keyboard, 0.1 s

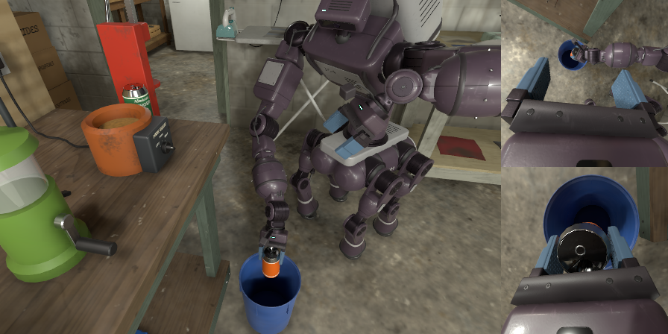R 68 878 630, -12 88 -47, -96 1 27, 64. L 207 358 594, -66 75 4, -7 -11 99, 94. Camera 1266, 0 60 80, 100 1 0

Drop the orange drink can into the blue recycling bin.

R> a2 r1 s1 x6 L> f1
